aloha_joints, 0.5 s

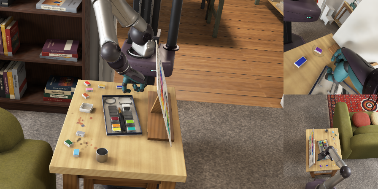R joints 53 43 59 105 -2 66 -113, 414 24 25, 1 0 -100, -45 89 0, 13, tips 18 27 106, 17 67 108, 7 43 74, -10 41 66, -22 39 60. Torso joints 545. Base. Camera 1713 167 818, -85 -7 -52, -13 99 9
[0.932, 0.748, 1.033, 1.829, -0.043, 1.155, -1.967, 0.14, 0.018, 0.027, 0.106, 0.017, 0.067, 0.108, 0.007, 0.043, 0.074, -0.010, 0.041, 0.066, -0.022, 0.039, 0.060, 0.545, 0.000, 0.000, 0.000]

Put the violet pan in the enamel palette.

[1.075, 0.660, 1.130, 2.052, -0.028, 1.115, -2.056, 0.14, 0.017, 0.026, 0.106, 0.017, 0.067, 0.108, 0.007, 0.043, 0.074, -0.010, 0.041, 0.066, -0.021, 0.039, 0.060, 0.545, 0.000, 0.000, 0.000]
